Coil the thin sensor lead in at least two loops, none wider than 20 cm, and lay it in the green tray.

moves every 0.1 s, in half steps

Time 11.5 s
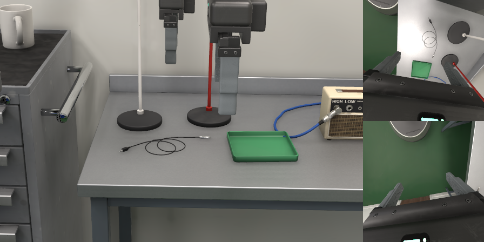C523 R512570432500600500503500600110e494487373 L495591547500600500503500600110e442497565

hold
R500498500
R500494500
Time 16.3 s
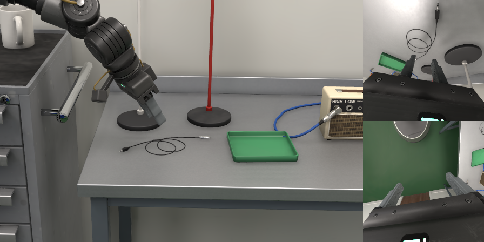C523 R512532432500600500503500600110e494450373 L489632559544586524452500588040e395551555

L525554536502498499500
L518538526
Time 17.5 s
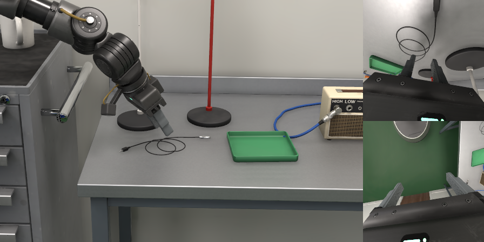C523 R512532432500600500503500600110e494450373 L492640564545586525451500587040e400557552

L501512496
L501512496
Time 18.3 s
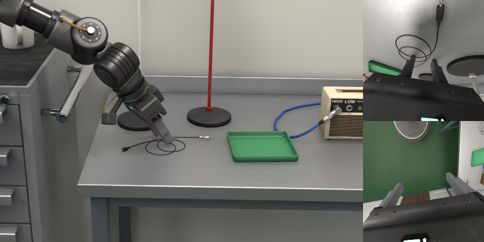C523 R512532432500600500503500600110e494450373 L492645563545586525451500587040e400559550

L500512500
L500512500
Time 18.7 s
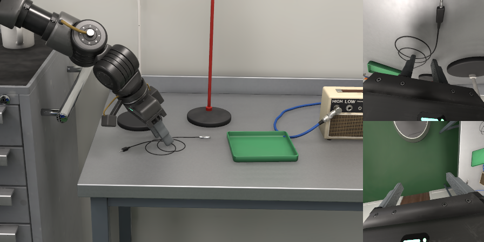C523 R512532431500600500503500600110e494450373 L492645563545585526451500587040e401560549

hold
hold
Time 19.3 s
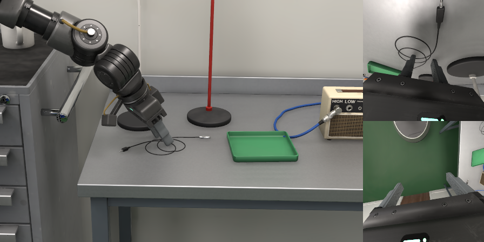C523 R512532431500600500503500600110e494450373 L492645563545586525451500587040e401560549

hold
L500500500500500500494
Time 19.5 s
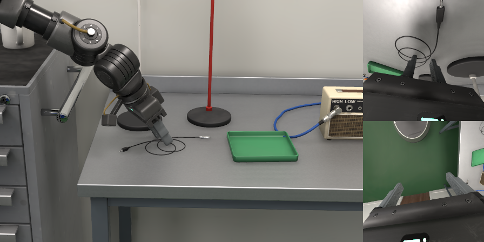C523 R512532432500600500503500600110e494450373 L492645563545586525451500587034e400560549

hold
L500500500500500500494
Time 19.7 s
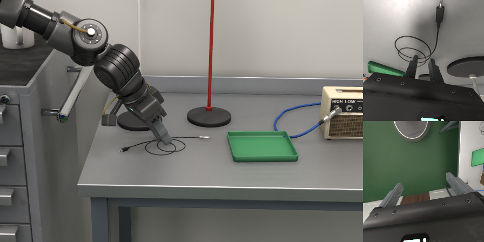C523 R512532432500600500503500600110e494450373 L492645563545586525451500587028e400560549

hold
L500500500500500500494
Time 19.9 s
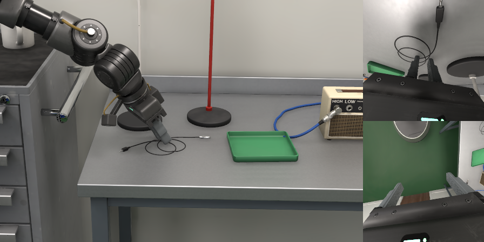C523 R512532432500600500503500600110e494450373 L492645563545586525451500587022e400560549

hold
L501500498500500500494
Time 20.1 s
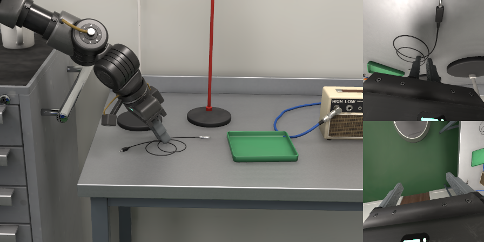C523 R512532432500600500503500600110e494450373 L492645563545586525451500587016e400560549

hold
L500500500500500500497
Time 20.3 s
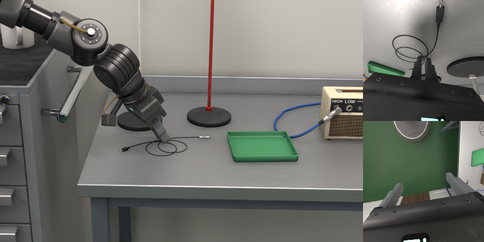C523 R512532432500600500503500600110e494450373 L492645563545586525451500587010e400560549

hold
L500500500500500500497
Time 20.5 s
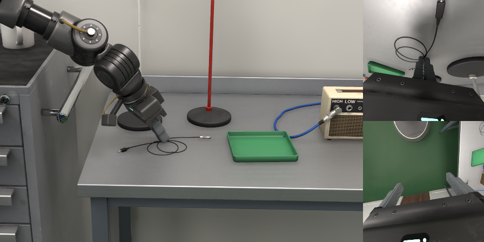C523 R512532432500600500503500600110e494450373 L492645563545586525451500587004e400560549

hold
hold
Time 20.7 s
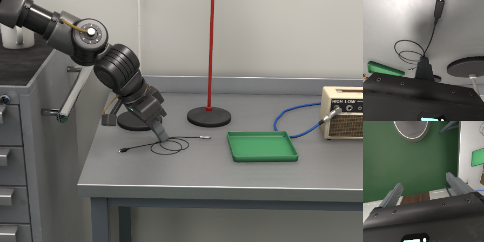C523 R512532432500600500503500600110e494450373 L492645563545586525451500587000e400560549

hold
hold
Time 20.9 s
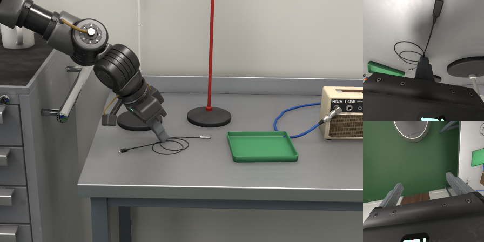C523 R512532432500600500503500600110e494450373 L492645563545586525451500587000e400560549

hold
L503482497
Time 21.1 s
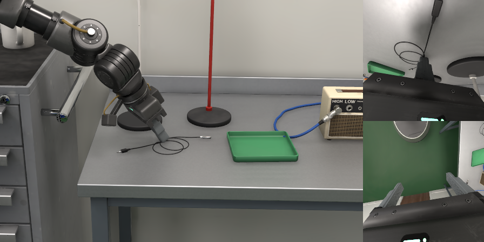C523 R512532432500600500503500600110e494450373 L492645563545586525451500587000e400560549

L507462491
L516442481
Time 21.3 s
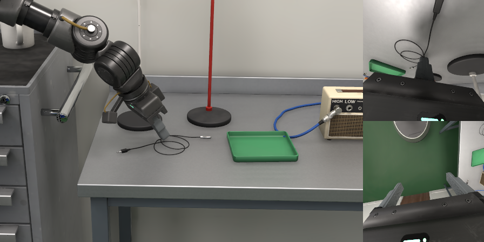C523 R512532432500600500503500600110e494450373 L493642562545586525451500587000e400559550

L520438474
L523446471
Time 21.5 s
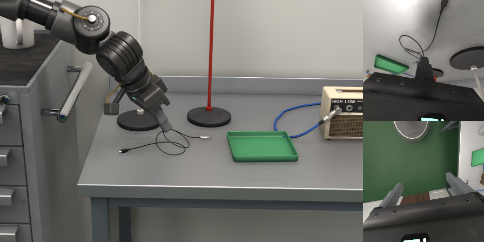C523 R512532432500600500503500600110e494450373 L494637560545586525451500587000e400557551

L520460474
L513480483
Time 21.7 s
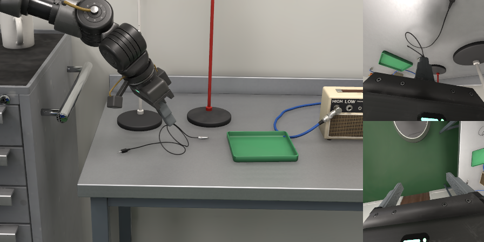C523 R512532432500600500503500600110e494450373 L496632557545586525451500587000e401557552

hold
hold
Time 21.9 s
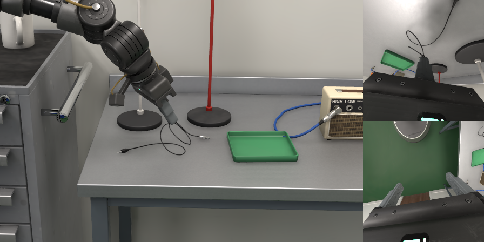C523 R512532432500600500503500600110e494450373 L497631556545586525451500587000e402557552

hold
hold
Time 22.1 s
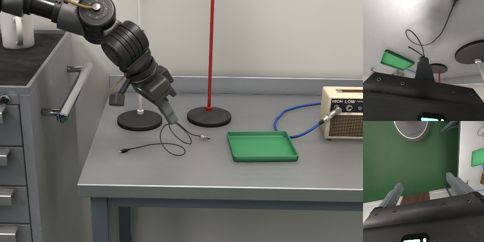C523 R512532432500600500503500600110e494450373 L497631556545586525451500587000e402557552

hold
hold
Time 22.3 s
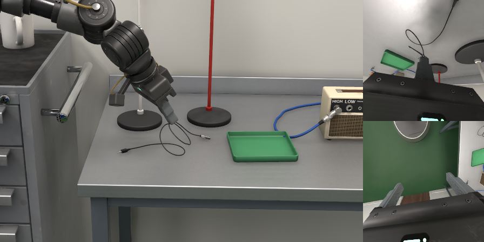C523 R512532432500600500503500600110e494450373 L497631556545586525451500587000e402557552

hold
hold
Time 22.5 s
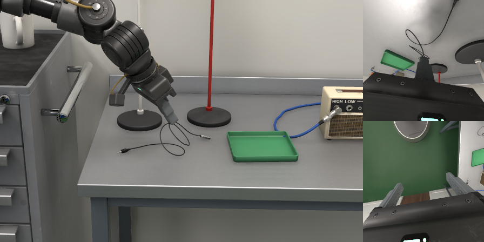C523 R512532432500600500503500600110e494450373 L497631556545586525451500587000e402557552

hold
hold
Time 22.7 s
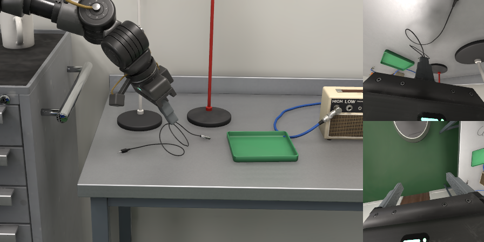C523 R512532432500600500503500600110e494450373 L497631556545586525451500587000e402557552

hold
hold
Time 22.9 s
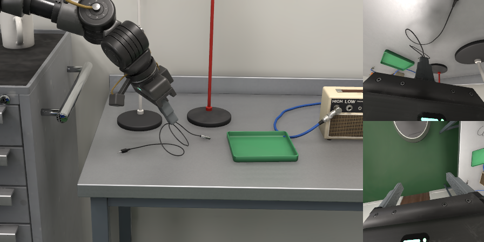C523 R512532432500600500503500600110e494450373 L497631556545586525451500587000e402557552

hold
hold
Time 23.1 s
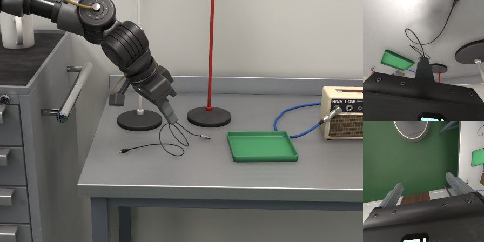C523 R512532432500600500503500600110e494450373 L497631556545586525451500587000e402557552

hold
hold
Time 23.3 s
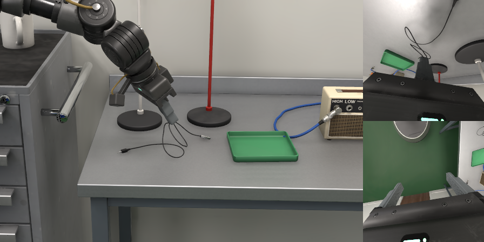C523 R512532432500600500503500600110e494450373 L497632557545586525451500587000e402557552

hold
hold
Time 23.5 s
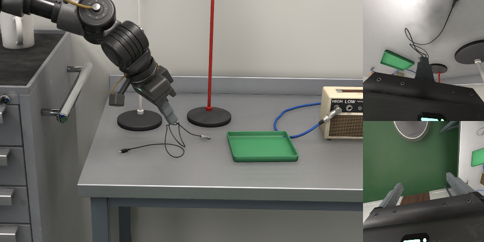C523 R512532432500600500503500600110e494450373 L497632556545586525451500587000e402557552

L500514500
L499532502
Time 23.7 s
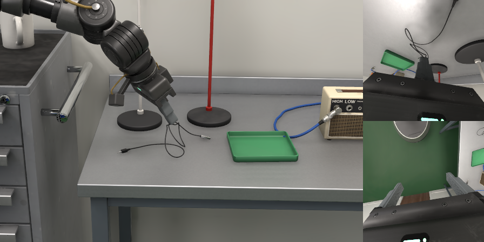C523 R512532432500600500503500600110e494450373 L497632556545586525451500587000e402557552

L499550504
L498560506
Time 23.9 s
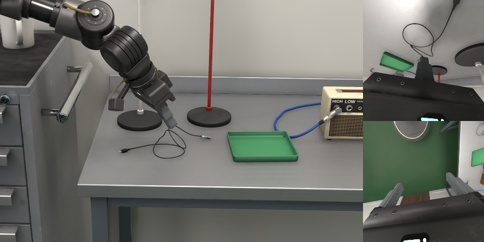C523 R512532432500600500503500600110e494450373 L497636557545586525451500587000e402559550

L499550504
L499540504500500500516
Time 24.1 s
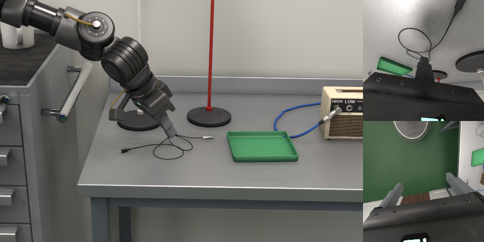C523 R512532432500600500503500600110e494450373 L497641557545586525451500587000e403561549

L498524501
hold
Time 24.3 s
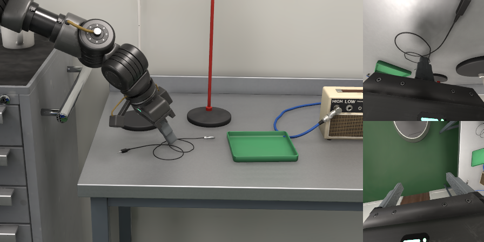C523 R512532432500600500503500600110e494450373 L497644557545586525451500587000e403562547

hold
hold
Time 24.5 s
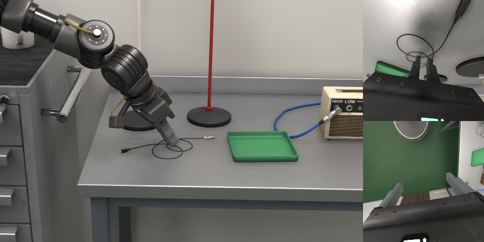C523 R512532432500600500503500600110e494450373 L496644557545586525451500587016e403562547

hold
L500498500500500500506
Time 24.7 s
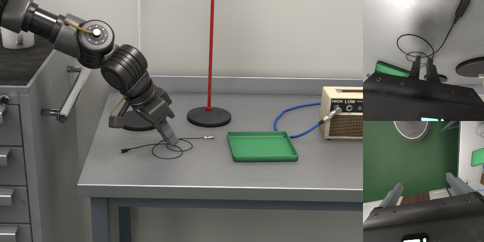C523 R512532432500600500503500600110e494450373 L496644557545586525451500587016e403562547

L500490500499500502500
L500482500498500506507
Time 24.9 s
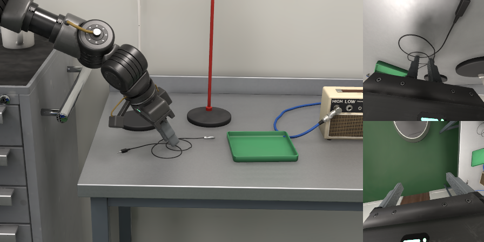C523 R512532432500600500503500600110e494450373 L496644557545586525451500587022e403562548

L502482501492500514500
L502488499487500523508e551490518
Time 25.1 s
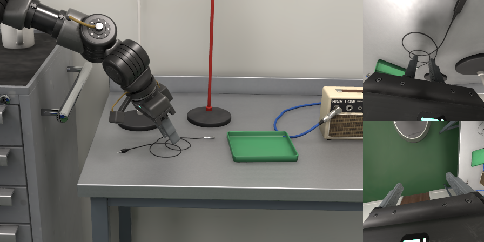C523 R512532432500600500503500600110e494450373 L496642557542588524451500587029e404561549

L502492501484500529500
L500494500483500531503
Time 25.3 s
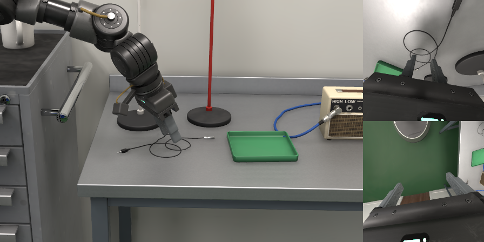C523 R512532432500600500503500600110e494450373 L496641557534592519451500587037e410560550

L500494500486500527500
L500494500490500520500
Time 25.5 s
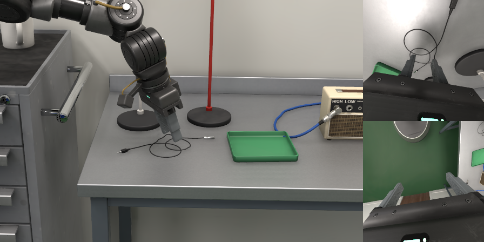C523 R512532432500600500503500600110e494450373 L497641557526595514451500587040e416560551

L498496499495500511500
L500496500496500505500
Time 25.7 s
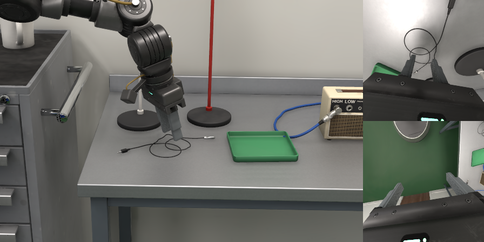C523 R512532432500600500503500600110e494450373 L497640558522597513451500587040e419560551

hold
hold
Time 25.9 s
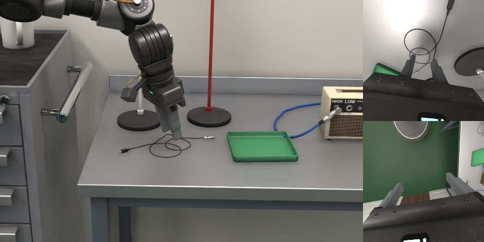C523 R512532432500600500503500600110e494450373 L496640558521597512451500587040e420560552

hold
L493502504499494502503
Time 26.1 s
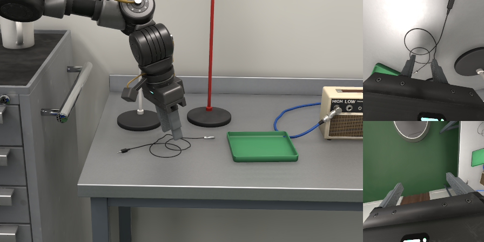C523 R512532432500600500503500600110e494450373 L497640558521597512451500587040e420560552

L485504508496486505504
L480510513493480509500
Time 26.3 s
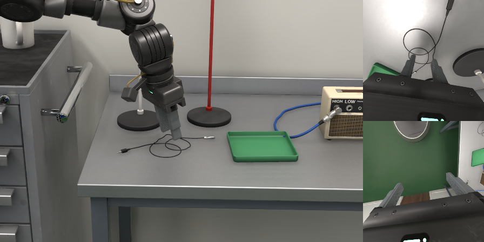C523 R512532432500600500503500600110e494450373 L495640558519597512448500586041e420560551

L482514514493480510500
L489520509493486510500
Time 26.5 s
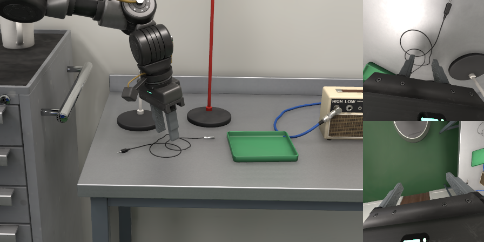C523 R512532432500600500503500600110e494450373 L493642560515598511443500582044e422560551

L496520505495492509500
L498514499496496505500
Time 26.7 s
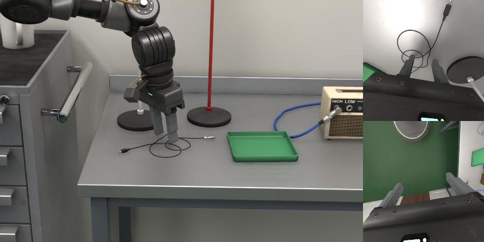C523 R512532432500600500503500600110e494450373 L493644560512599509440500580044e424561550

hold
L498500499
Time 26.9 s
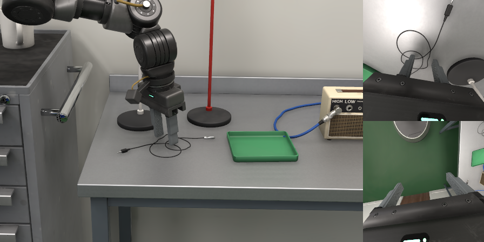C523 R512532432500600500503500600110e494450373 L493644560511599508439500579044e425561550

hold
hold
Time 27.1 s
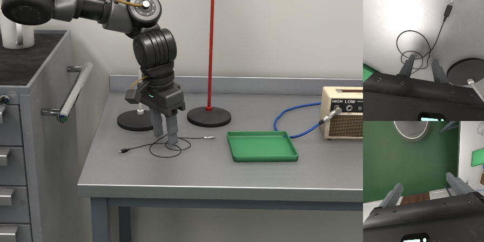C523 R512532432500600500503500600110e494450373 L493644560511599508439500579044e425561550

L500502500499500502500
L501504498499500504500
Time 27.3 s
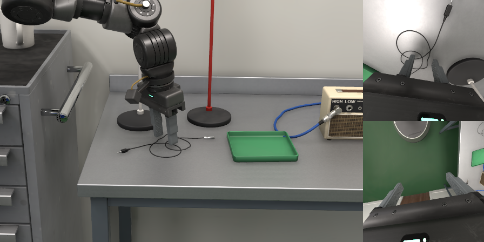C523 R512532432500600500503500600110e494450373 L493644560511599508439500579044e425561550

L499508498497500503500
L499508498
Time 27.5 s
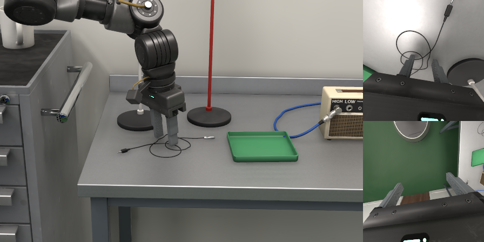C523 R512532432500600500503500600110e494450373 L493645560510599508439500579044e426561550

L498508499499500502500
L500508500
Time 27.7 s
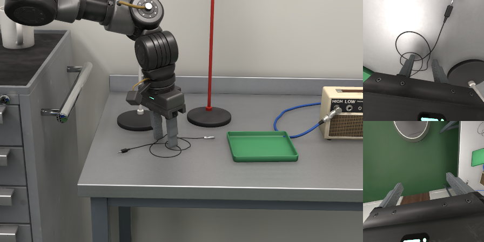C523 R512532432500600500503500600110e494450373 L493646560509599507439500579044e426561550

L500508500
L500500500
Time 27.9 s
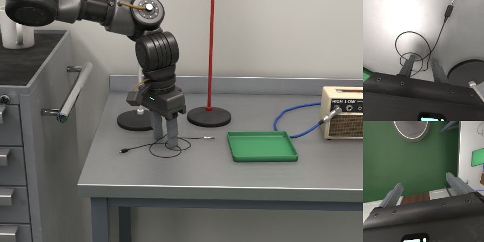C523 R512532431500600500503500600110e494450373 L493646560509599507439500580044e427561550

hold
hold
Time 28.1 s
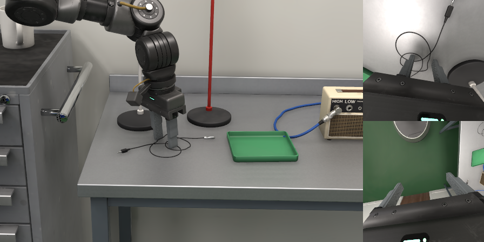C523 R512532431500600500503500600110e494450373 L493646560509599507439500580044e427562550

hold
hold
hold
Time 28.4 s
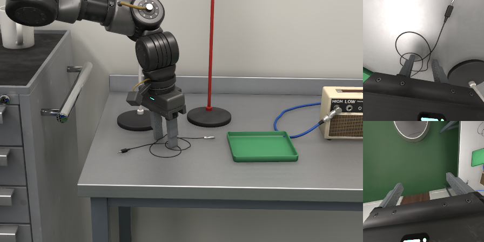C523 R512532432500600500503500600110e494450373 L493646560509599507439500580044e427561550

hold
L500502500500500500494
hold
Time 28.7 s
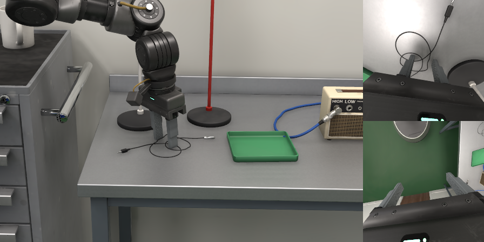C523 R512532432500600500503500600110e494450373 L493646560509599507439500580044e427561550

hold
L499502502500500500494
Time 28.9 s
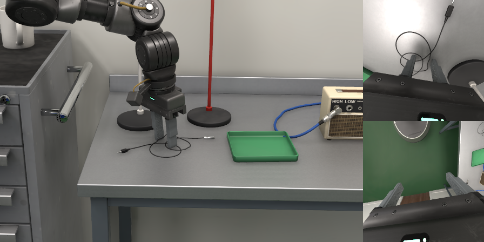C523 R512532431500600500503500600110e494450373 L493646560509599507439500580038e427561550

hold
L499502502500500500494
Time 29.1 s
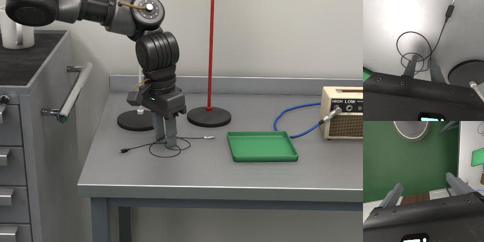C523 R512532431500600500503500600110e494450373 L493646560509599507439500580032e427561550

L499502502
L499502502500500500494
